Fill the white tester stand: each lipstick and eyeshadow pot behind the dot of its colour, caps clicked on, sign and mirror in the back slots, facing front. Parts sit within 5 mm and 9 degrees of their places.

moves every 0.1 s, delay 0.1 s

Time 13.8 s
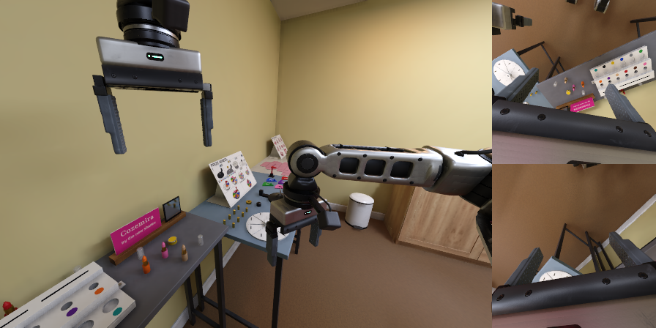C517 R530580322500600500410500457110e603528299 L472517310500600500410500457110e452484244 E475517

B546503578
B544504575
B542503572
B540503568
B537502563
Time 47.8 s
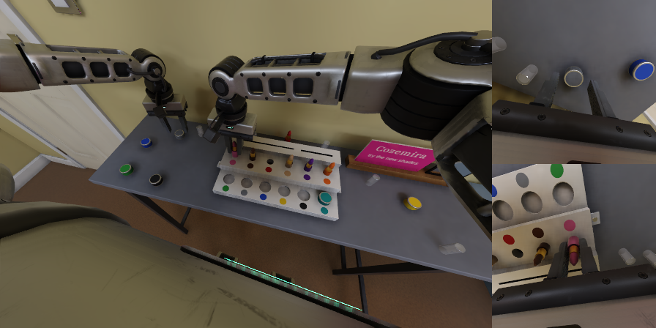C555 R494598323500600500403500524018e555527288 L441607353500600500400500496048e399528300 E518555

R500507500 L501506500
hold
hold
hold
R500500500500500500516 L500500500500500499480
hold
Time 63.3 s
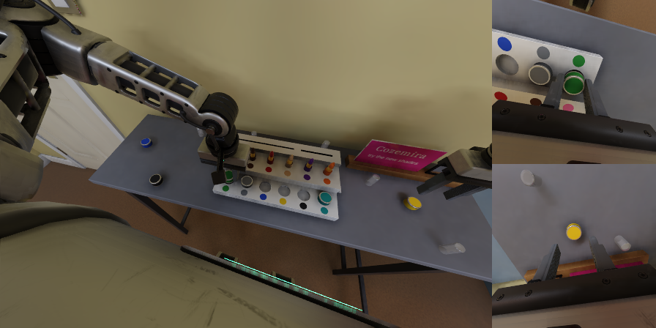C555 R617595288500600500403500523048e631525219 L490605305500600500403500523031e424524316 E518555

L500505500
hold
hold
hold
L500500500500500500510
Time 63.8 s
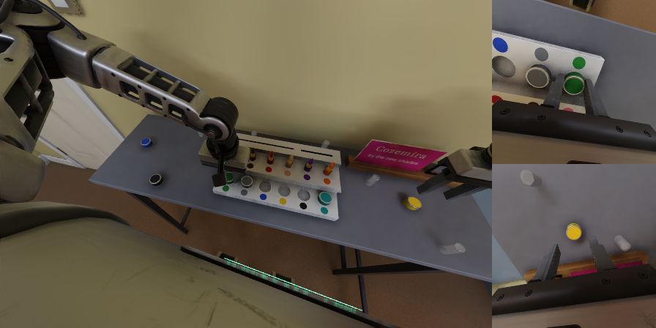C555 R617595288500600500403500523048e631525219 L490607305500600500403500523031e424525316 E518555

hold
hold
hold
L499494500
L498484500
L490474500500500499506
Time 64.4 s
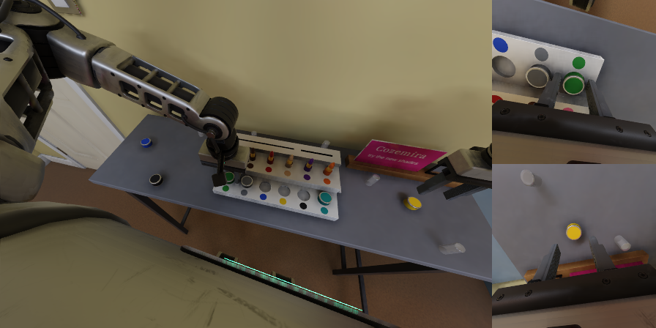C555 R617595288500600500403500523048e631525219 L490606305500600500403500523041e424525316 E518555

L476469500
L462472500500500500500e457487474
L453481500e448495465
L449490501e447505458
L447496501
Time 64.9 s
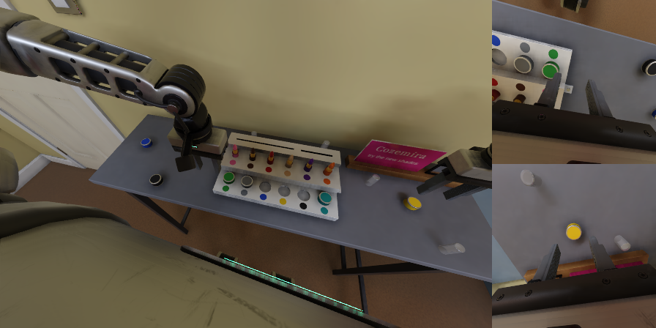C555 R617595288500600500403500523048e631525219 L475593305501600500403501523047e405519304 E518555

L446499501
L446500500
L448501500
L451503501
L461506501
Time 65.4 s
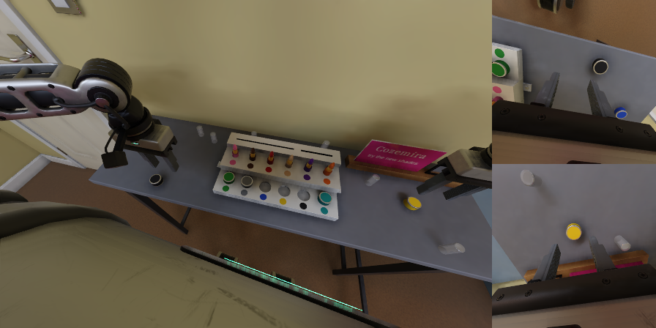C555 R617595288500600500403500523048e631525219 L447592305501600500403501523047e382529274 E518555

L475509501
L487507501
L495504501e499506495
L499501500e500504499
hold
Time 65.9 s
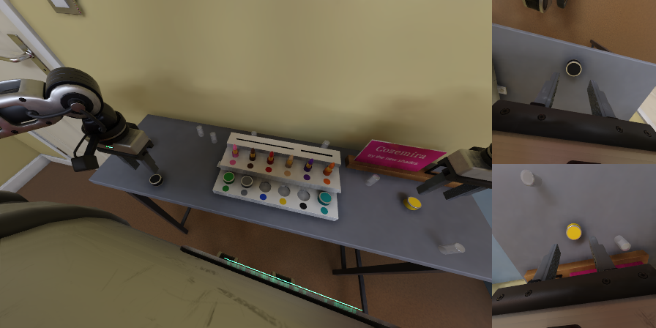C555 R617595288500600500403500523048e631525219 L435595305501600500403501523047e378535261 E518555

hold
L501513500
L501526500
L500533500
L500531500
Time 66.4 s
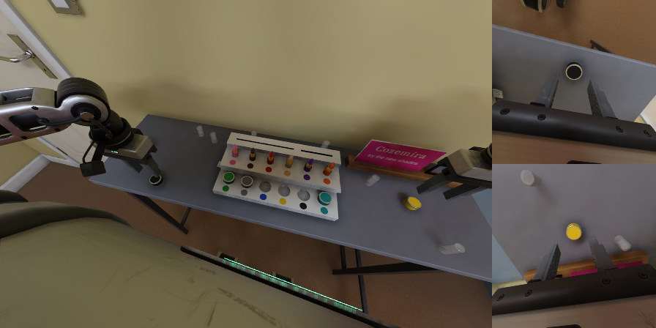C555 R617595288500600500403500523048e631525219 L435600305500600500403500523047e378535262 E518555

L500523500
L500514500
L500506500
hold
hold
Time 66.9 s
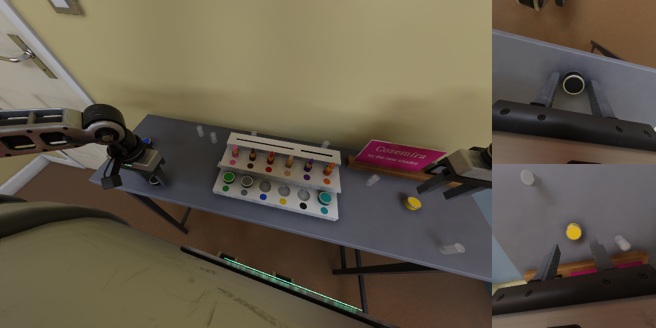C555 R617595288500600500403500523048e631525219 L435611305500600500403500523047e379533266 E518555

L500500500500500500481
hold
hold
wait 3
L501498500500501500495
L505490499
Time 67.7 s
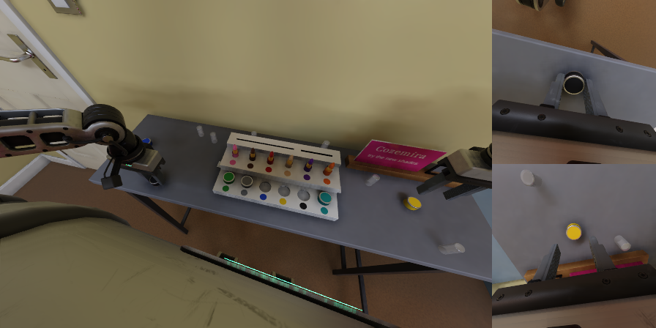C555 R617595288500600500403500523048e631525219 L435611305500600500403500523032e379533266 E518555

L512481498
L528479497
L544482495
Re501500500 L553488494e527488558
L555493493e536490560
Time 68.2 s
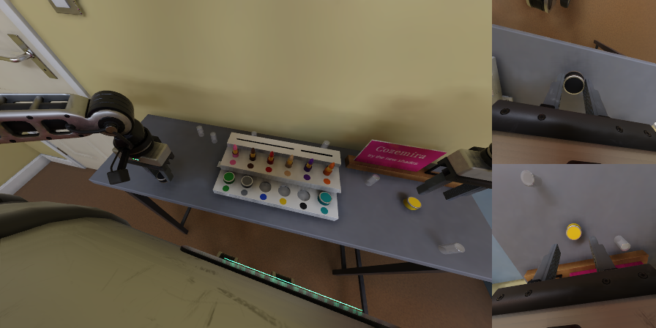C555 R617595288500600500403500523048e631525219 L446603304500600500403500524031e382530276 E518555

L555496492
L555496494
L555497493
L555497493e559494541
L554496494
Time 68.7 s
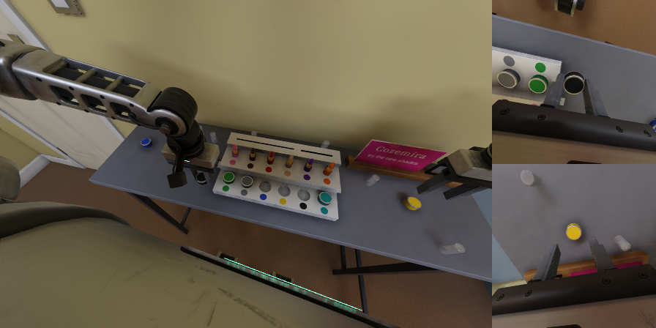C555 R617595288500600500403500523048e631525219 L476600301500600500403500524031e407526307 E518555

L555496494
L555497493
L555497493
L554496493
L554496493e558499502
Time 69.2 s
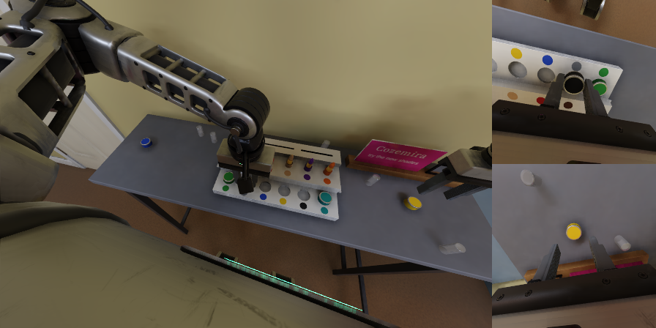C555 R617595288500600500403500523048e631525219 L505598297500600500403500523031e439525320 E518555

L555498494
L555500494
L551505494
L544511494
L529514497
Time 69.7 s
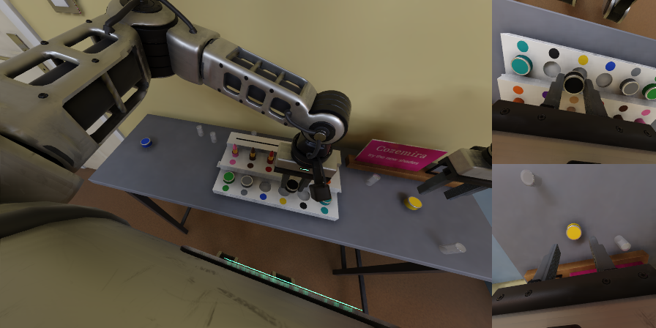C555 R617594288500600500403500523048e631525219 L534598294500600500403500523031e469527319 E518555

L513514499
L504509501
hold
hold
hold
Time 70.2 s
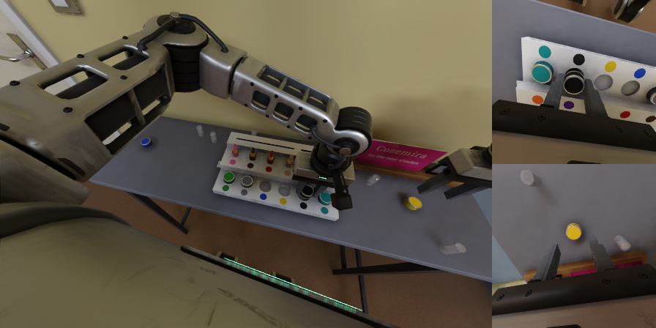C555 R617594288500600500403500523048e631525219 L543603293500600500403500524031e476530316 E518555

R500513500 L499503500500499500500
R500526500 L499506500
R500534499e499504509 L499507500
R500532500500500500500 L500506500
R500523500 L500505500
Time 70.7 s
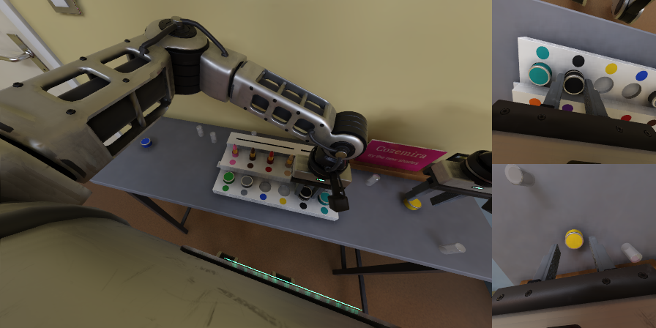C555 R617606288500600500403500523048e631527221 L542605293500600500403500523031e476532316 E518555

R500514500 L500505500
R500506500
hold
hold
hold
R500499500500500500480 L500500500500500500510
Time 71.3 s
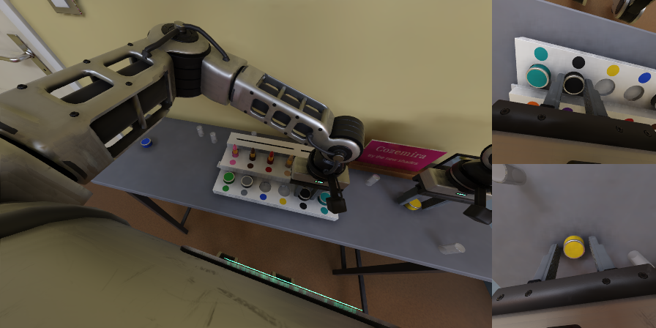C555 R617611288500600500403500523048e631529223 L542607293500600500403500523031e477533316 E518555

hold
hold
R500500500500500500495
R499495500 L500494500
R498485501 L499484500500499500500
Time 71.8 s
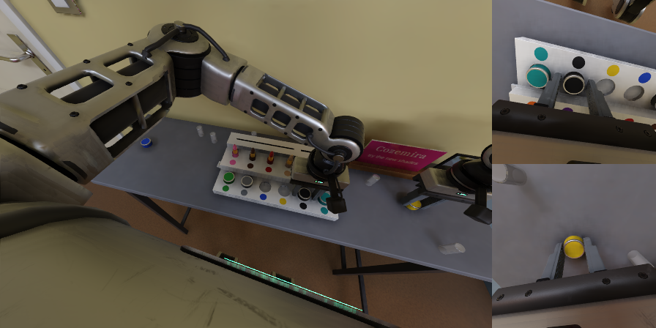C555 R617611288500600500403500523032e631529223 L542607293500600500403500523041e477533316 E518555

R488476502 L490474504500497500506
R472472502 L476469510500496500500
R459475503 L463472515500495500500
R452484505 L455482518500494501500
R449493505e494493528 L451491519500494501500
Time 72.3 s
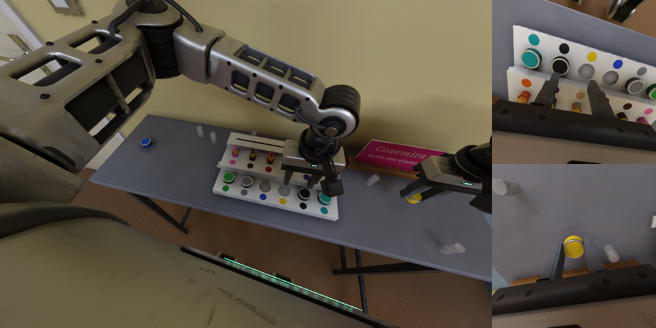C555 R606600289500600500403500523032e630526224 L533595297500600500401500517047e466525319 E518555

R447497505e492492532 L450497520500495500500
R447498505 L449499520500495500500
R447499504 L450500519500494501500e445496494
R448499505 L450500520500494501500e448495489
R448498505 L450500520500495500500
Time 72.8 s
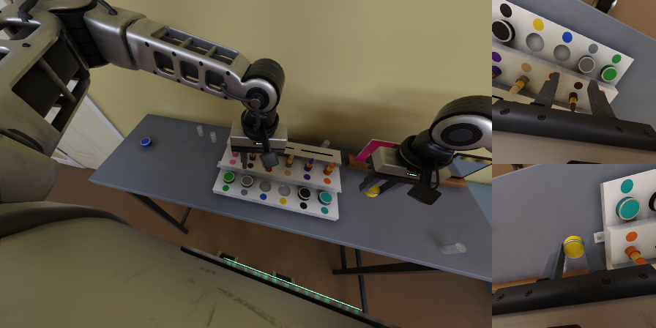C555 R578597292501600500403501523032e625523241 L506592307500600500400500507047e436522319 E518555

R447499505 L449500520500495500500
R447499505 L450499520500494501500
R448500505e470498539 L450499520500494501500
R448500505e465498538 L450499520500494501500
R451504505 L449500520500495501500
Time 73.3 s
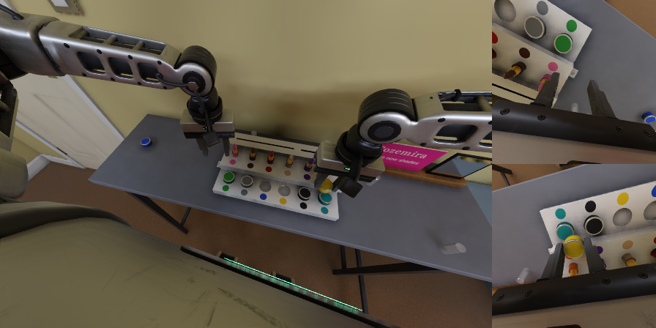C555 R550596294501600500403501523032e612522263 L479591317500600500400500496047e409523308 E518555

R455511504 L450500520500495500500
R466515503 L450499520500494500500
R481515502500500501500 L450499520500494501500
R493511501 L450499520500494501500
L450499520500494501500
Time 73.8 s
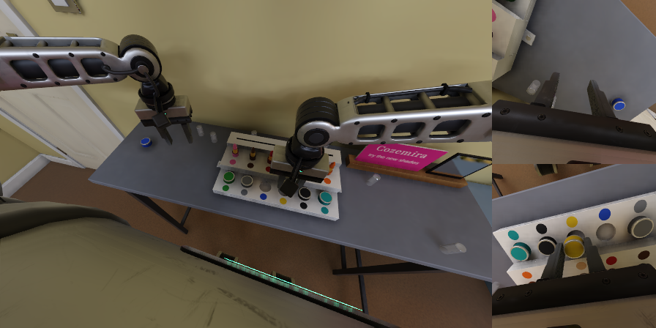C555 R530602296500600500403500523032e596526276 L452591328500600500401500486047e391526291 E518555

L450500519500494500500
L450501519501495500500
L451502519501495501500
L454504519500495501500
L464506515500496500500
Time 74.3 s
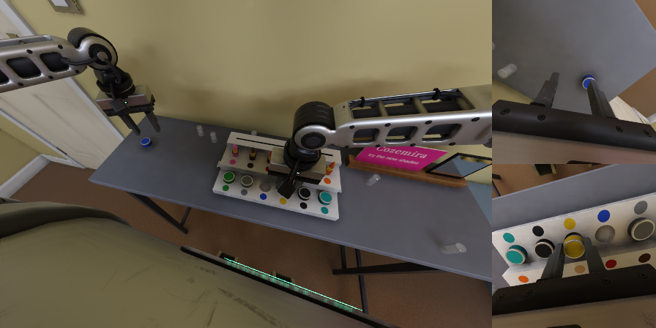C555 R529603296500600500403500523032e596527277 L425591338500600500403500476047e384529279 E518555

L477508509500497500500
L489507504500498501500
hold
L500501501
hold
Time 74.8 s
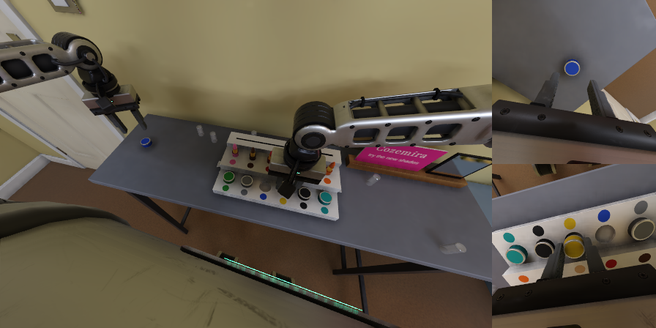C555 R530603296500600500403500523032e596527277 L413594342500600500404500471047e383529278 E518555

L500500500
R500502500 L501507500
R500505500 L502519500
R499506500 L503529500e502500505
R499506500 L502533500501500499500e502500507
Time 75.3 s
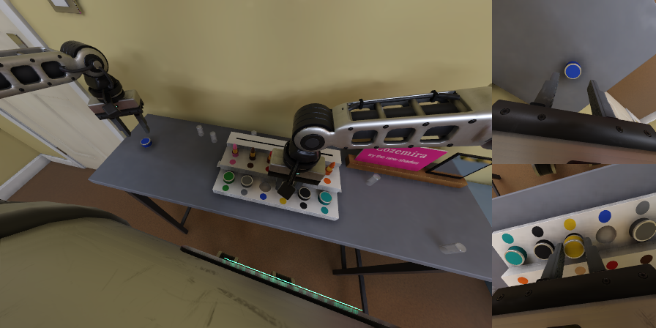C555 R530604296500600500403500523032e596527277 L414600343499600500404499471047e383530279 E518555

R500506500 L501529500e502501506
R500506500 L500519500e502502505
R500503500 L500509500500500500500e501500503
R500501500
hold
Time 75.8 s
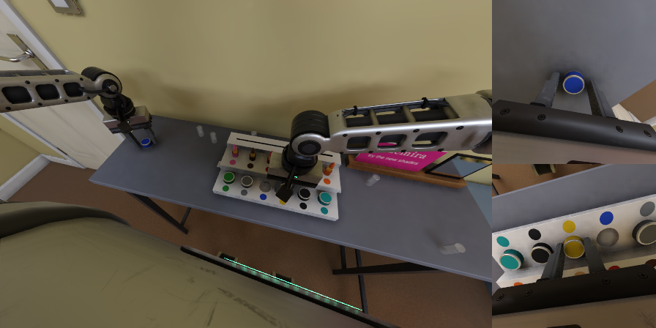C555 R529607296500600500403500523032e595529277 L414611342500600500404500471047e385530282 E518555

hold
R500500500500500499510 L500500500500500500481
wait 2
L500500500500500500495
R500498500 L501499499
R502488499 L508492497500501500500
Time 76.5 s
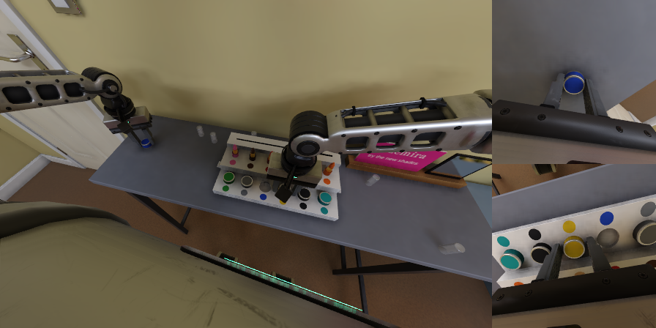C555 R529607296501600500403501523042e595529277 L414611343500600500404500471031e385530282 E518555

R506477498 L517485493500503500500
R522475491 L531484486500505500500
R539479484500500500493e537483471 L544487481500507500500
R550486481e543488461 L551489478500507500500
R553493480e544493454 L552490477500507500500
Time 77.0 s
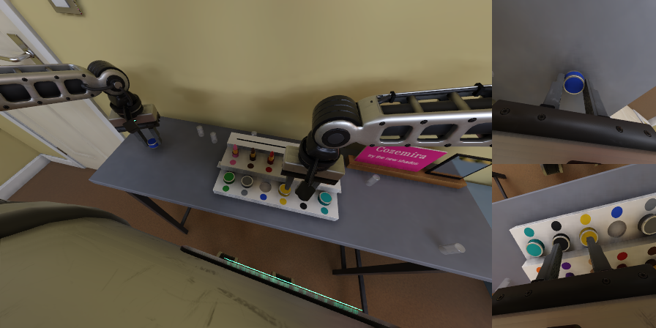C555 R539598292501600500403501523035e604523270 L427605337500600501403500478031e385530282 E518555

R553497479e540497450 L552492477499507500500
R553497479e536499446 L552492478499507500500
R553497479e531501442 L551493478500507499500
R553497479e525503439 L551493478500508499500e524493530
R553497479e520506435 L551492477500508500500e530492533
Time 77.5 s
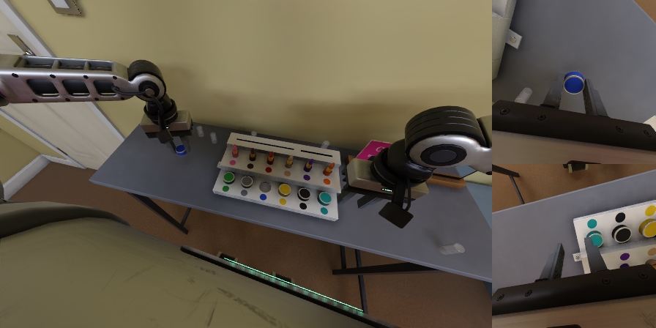C555 R567595282500600500403500523035e625521242 L455600325500600501400500491031e393528293 E518555

R554496480e513508436 L552492478500507500500e535492533
R554497479e507510438 L552493477499507499500e540495531
R553496479 L552492478499507499500e543495529
R553497479 L551492478500507500500e548495527
R553497480 L551493478500507500500e551495524
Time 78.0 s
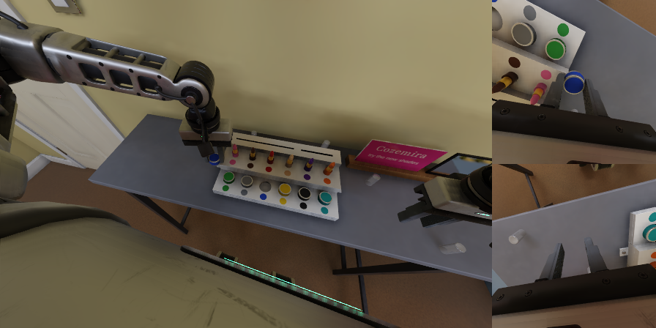C555 R596592270500600500403500523035e631526209 L483595313500600500400500504031e413524310 E518555

R551498481 L552495478500507499500e554497520
R546502482 L551500478500507499500e555500515
R533507487 L546510480500507500500
R519509493 L538519483500507500500
R507506498 L523521490500505499500
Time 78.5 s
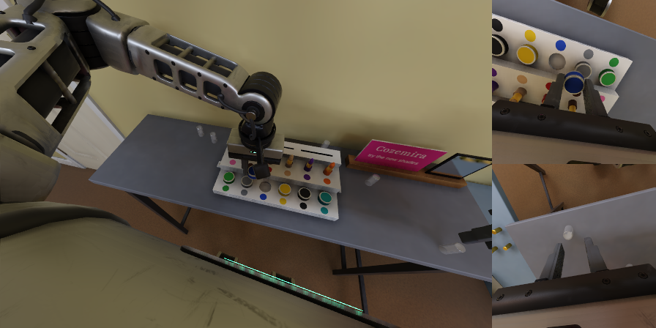C555 R620593261500600500403500523035e627532190 L510596302499600500402499517031e442524320 E518555

L509519496500503499500
R499500500 L502511499
L500504500
hold
hold
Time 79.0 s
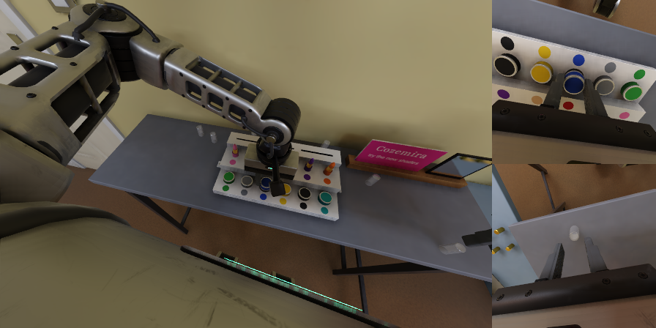C555 R622595260501600500403501523035e627532189 L516603299500600500403500522031e450529321 E518555

R499511500 L500502500
R499523500500500501500 L500505501
R500529500 L500506501
R500528500 L500506500
R500521500 L500505499
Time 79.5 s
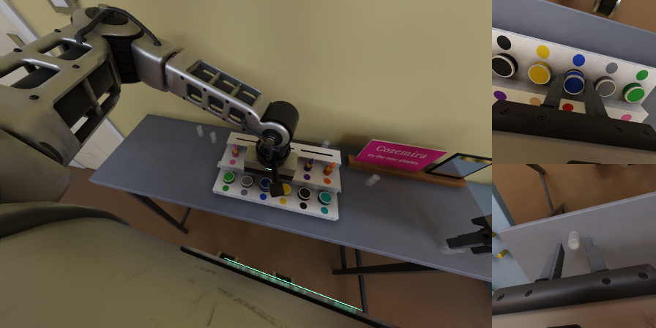C555 R622604260500600499403500523035e628532190 L516605300500600500403500523031e450529321 E518555

R500512500 L500505500
R500505500
hold
hold
hold
R500500500500500500478 L500500500500500500510
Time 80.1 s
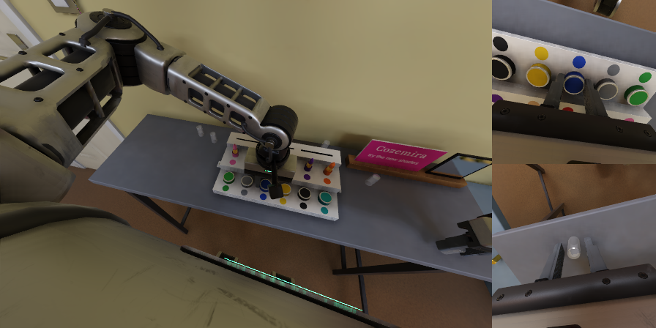C555 R622609260500600500403500523035e628531192 L516607299500600500403500523031e451531321 E518555

hold
hold
hold
R497495502501500500500 L499494500
R491486507 L499483500
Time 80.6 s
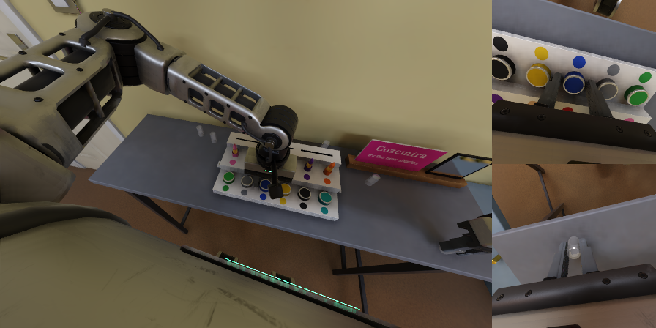C555 R622609260500600500403500523019e628531192 L516607299500600500403500523041e450531321 E518555

R480480515502500499490 L499470505501501500493
R467478525503499499500 L499458512502501499500
R459479531503500499500 L497458523502500499500
R456480533503500500500 L495467537502500500500
R456482533504500500500e503484546 L493481548502500500500
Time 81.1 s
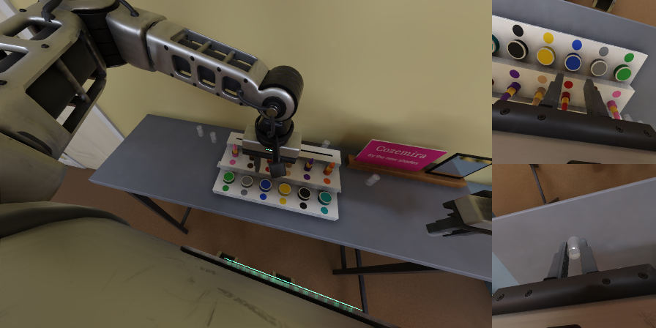C555 R609599270501600504403500523018e630529201 L515590305501600503403501523034e446522321 E518555

R456483533504500499500 L492495552503500500500
R456483533504500499500 L492505554503500499500
R455483533504500500500 L492510554503500499500e495506500
R456483534504500500500 L493511552e497505500
R456483534504500500500 L493513549503500500500
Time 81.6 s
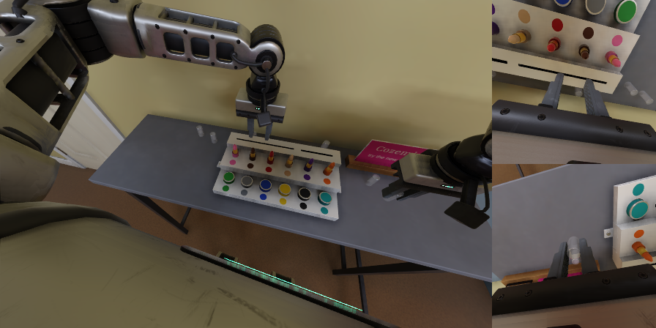C555 R585590287503599511403500523018e629521228 L511588332502600507403500523034e439522320 E518555

R457484533503500500500e478485550 L494514539
R458487531503500499500e476486546 L497513524502500499500
R465493526503500499500e478492537 L499509511
R477500517503500500500e485499523
R489503509e492499511
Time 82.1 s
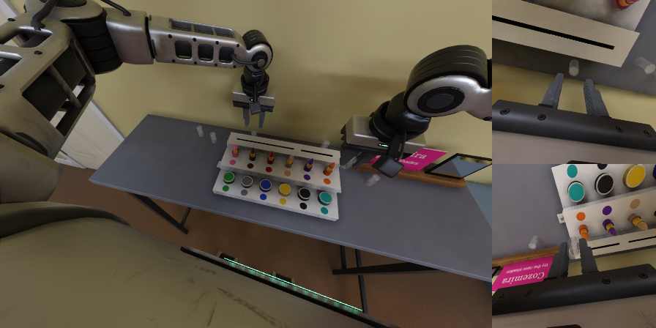C555 R563583304505599516403501523018e617514254 L508594349503599510403501523034e440525320 E518555

R496503503e497500504 L501500499
hold
hold
hold
hold
R501507500 L501512500
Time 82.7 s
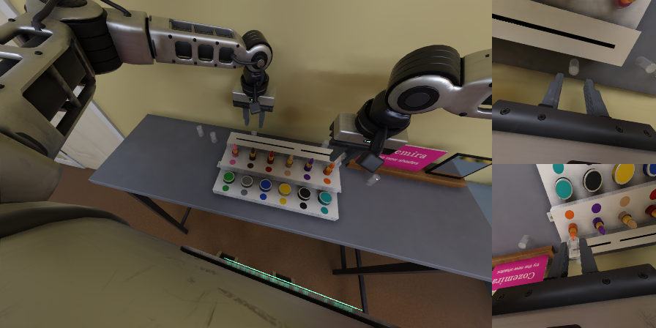C555 R560584306504598518403500523018e615514257 L508594349503599510403500523034e440525320 E518555

R501515500 L501524500500500501500
R501516501 L501530500
R500511501 L500528500
R500506501 L500521500
R500504501499500500500 L500512500
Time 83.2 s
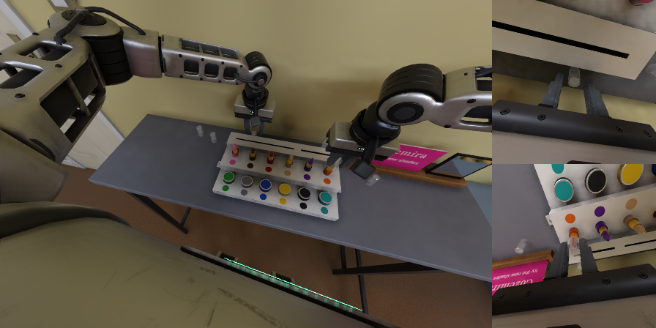C555 R560589307504598518403500523018e615517258 L509605349502599510403500523034e442531320 E518555

R501504502496500501500 L500505500
R501503503492500502500
R500503503489500503500
R500504501488500503500
R500503500492500502500
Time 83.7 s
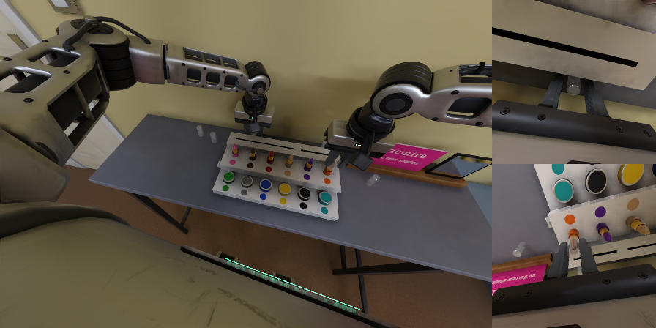C555 R560591308501600507403500524018e614518260 L509608349502599510403500523034e443533321 E518555

hold
hold
R500505500
R500511500
R500513500
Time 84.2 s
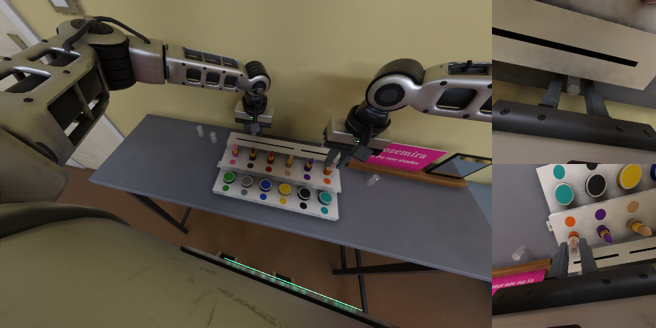C555 R560593308500600500403500523018e613520262 L509608349502599510403500523034e443532321 E518555

R500514500
R501514500
R501513500
R501504499e499497500
R501496499e500495499
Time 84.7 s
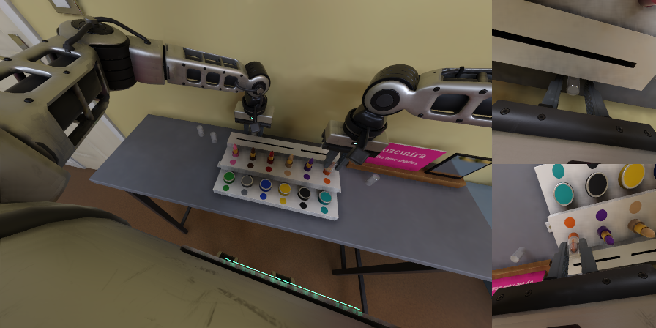C555 R560594308500600501403500523018e613521262 L509608349502599510403500523034e443533321 E518555

R500494500e500495499
R500495500e500498500
L500500500
hold
hold
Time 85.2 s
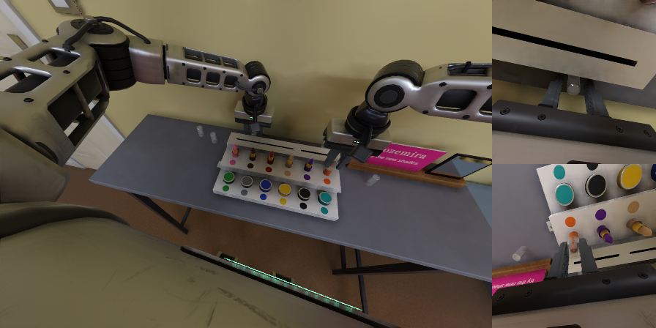C555 R560593308500600500403500523018e613519261 L509609349502599510403500523034e443533321 E518555

R500502500
R500504500
R500504500
R500503500
hold
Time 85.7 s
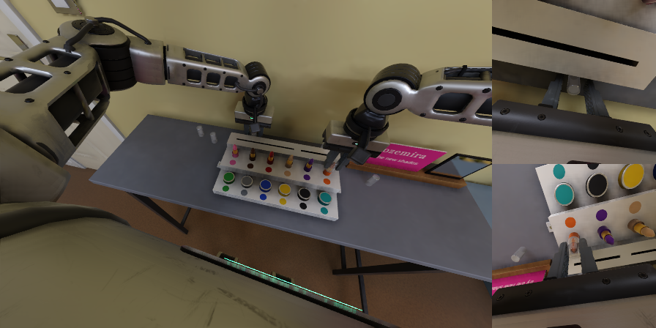C555 R560594308500600500403500524018e613520262 L509609349502599510403500523034e443533320 E518555

hold
R500500500500500500517 L500500500500499500478
hold
hold
hold
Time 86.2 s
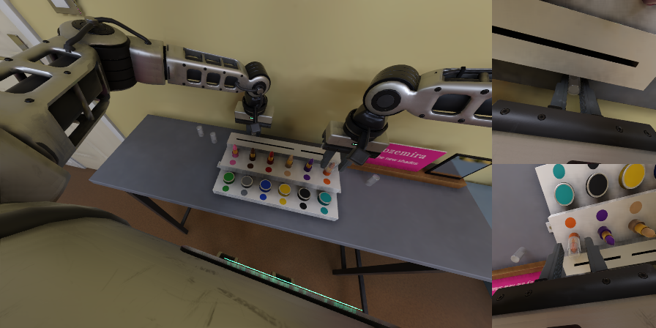C555 R560594308500600500403500524035e612520262 L509609349502599510403500522019e443533321 E518555

R500498500 L500498500
R500488500 L500490500501501500500
R501475500 L501478499502500499490
R505461500 L503464493504500499500
R512456499 L505456486505500499500
R528478497e512490480 L508460474505500499500
